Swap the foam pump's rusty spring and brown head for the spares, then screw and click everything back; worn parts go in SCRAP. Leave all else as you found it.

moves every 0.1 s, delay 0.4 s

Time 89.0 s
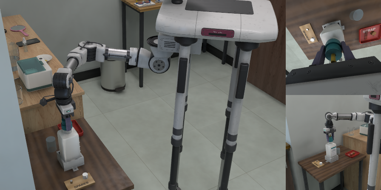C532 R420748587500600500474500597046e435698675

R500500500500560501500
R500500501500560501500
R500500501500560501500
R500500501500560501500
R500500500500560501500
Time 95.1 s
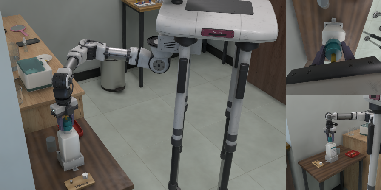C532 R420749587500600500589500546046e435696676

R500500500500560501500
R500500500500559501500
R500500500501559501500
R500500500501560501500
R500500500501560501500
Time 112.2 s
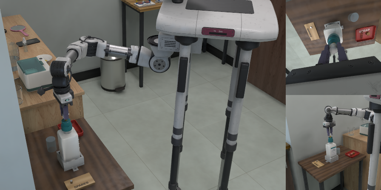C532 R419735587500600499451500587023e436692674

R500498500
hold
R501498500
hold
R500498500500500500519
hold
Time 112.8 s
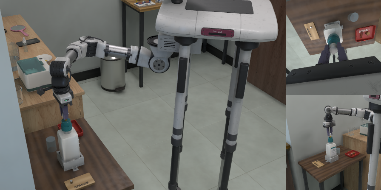C532 R419734587500600500451500587023e436692674

hold
hold
hold
hold
R500499500
R500489500
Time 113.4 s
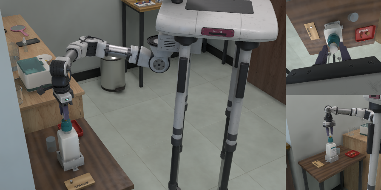C532 R419734587500600500451500587042e436691674

R499477501500500500522
R493471506
R484472513
R472488523
R464507530
R462528531
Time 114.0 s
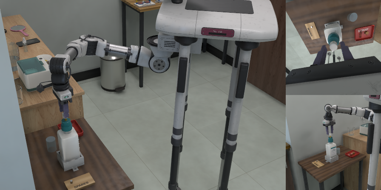C532 R418726588500600500451500587052e437688674

R467542528
R474552523
R479556518
R484559513
R488561510
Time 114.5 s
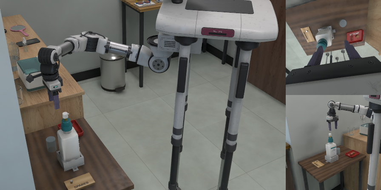C532 R401732602500600500451500587064e436692683

R492561507e499534506
R495559505
R497551502
R498539501
R500522500
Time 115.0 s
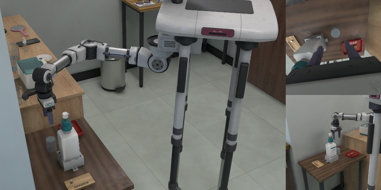C532 R394760609500600500451500587064e435708688

hold
hold
hold
hold
R500511500
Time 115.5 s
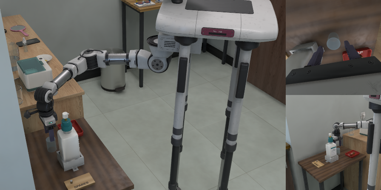C532 R392780609500600500451500587064e436716688

R500523500
R500529500
R500527500
R500520500
R500512501
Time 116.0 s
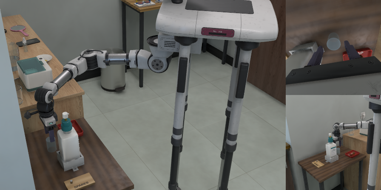C532 R393783609500600500451500587064e436718688

R500505500
R500502500
R500500500
R500500500500500500475
hold
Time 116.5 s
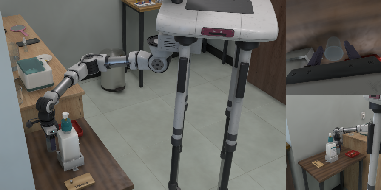C532 R392793609500600500451500587064e436723687

hold
hold
hold
hold
hold
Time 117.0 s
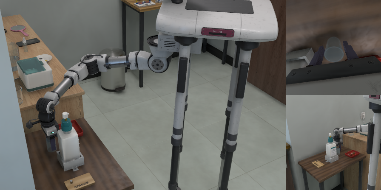C532 R392793609500600500451500587044e436723687

hold
R500496500
R500489500
R500473500
R501458500
R502445499
R503440497
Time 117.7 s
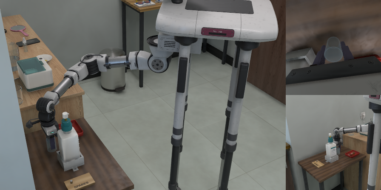C532 R392790609500600500451500587043e436722688

R504438495
R507439493e500474495
R510440492
R512441490
R515441487
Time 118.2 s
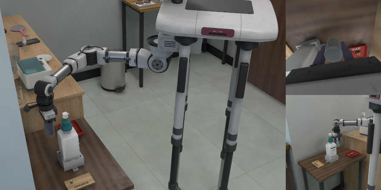C532 R394764608500600500451500587043e435708689

R518443484
R523448480
R528454477e508464483
R535466472e508467481
R537479470
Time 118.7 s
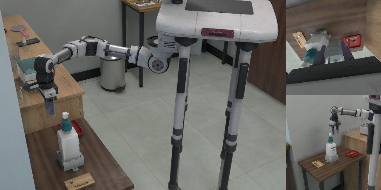C532 R401733602500600500451500587043e436693683

R530498476
R518511485
R508512494
hold
hold
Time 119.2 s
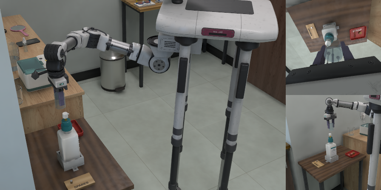C532 R418719588500600500451500587043e439681674

R500500500
R500502500
R500512500
R499522500
R499528500
R500527500500500500492
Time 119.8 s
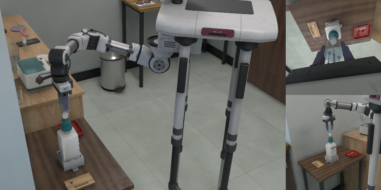C532 R419722587500600500451500587043e439682673

R501519500
R500510500
R499506500
R500508500
R500510499
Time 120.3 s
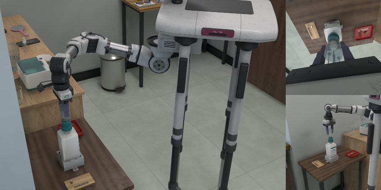C532 R419733587500600500451500587044e437688675

R500510500
R500510500
R500510500
R499510500
R499513500
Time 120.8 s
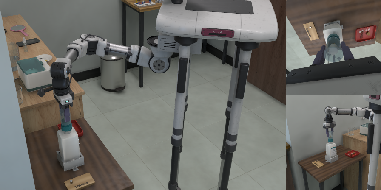C532 R419738587500600500451500587044e437690675

R499514500
hold
hold
R500506499
R500500500
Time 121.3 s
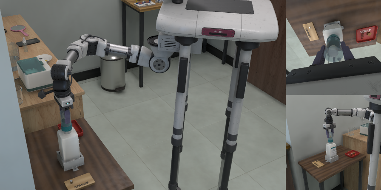C532 R419739587500600499451500587044e436691675

R500499500
hold
hold
R500499499500500500518
hold
hold
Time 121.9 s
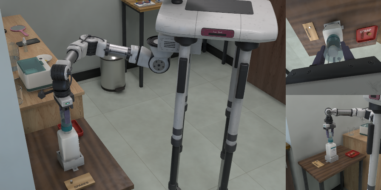C532 R419739587500600500451500587044e436691675

hold
hold
hold
R500496501
R500488501
R500478500
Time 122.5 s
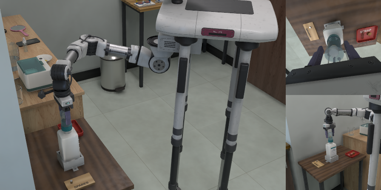C532 R419738587500600500451500587062e436690675

R500469499
R504465501500500500540
R510464506500501500540
R518467511500501500540
R526473515500500500538
R526482515
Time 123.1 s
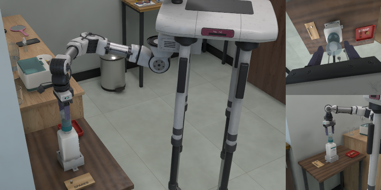C532 R420726587500600500451500587062e438685674

R521491512
R513497507
hold
R501500500
hold
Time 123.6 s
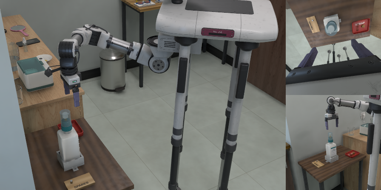C532 R431714594499600499451500587110e440678681

R500500500
hold
hold
hold
hold
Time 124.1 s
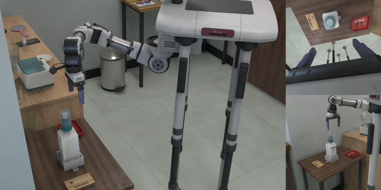C532 R432714595500600500451500587110e441678682

hold
hold
hold
hold
hold
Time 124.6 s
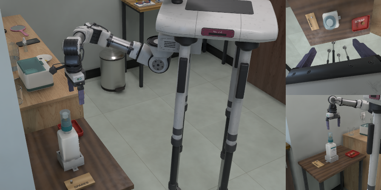C532 R432714595500600500451500587110e441678682

done
